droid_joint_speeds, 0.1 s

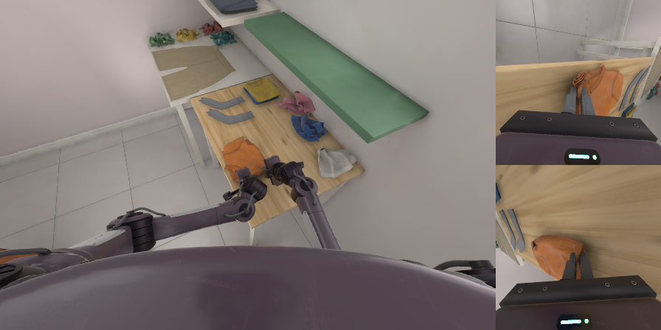R joints -3 1 -10 91 -18 -49 -88, 535 -80 32, 54 30 -79, -71 -33 -62, 7. L joints 27 14 -81 82 45 -77 -31, 486 27 32, 58 23 -78, 71 33 62, 8. Torso joints 834. Base. Head 0 58. Camera 123 0 730, 53 0 -85, 0 -100 0

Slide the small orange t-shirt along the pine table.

[-0.01, -0.01, 0.02, 0.01, -0.02, 0.00, 0.01, 0.85, 0.01, 0.00, -0.01, 0.01, 0.00, -0.01, 0.00, 0.84, 0.000, 0.000, 0.000, 0.00, 0.00, 0.00]
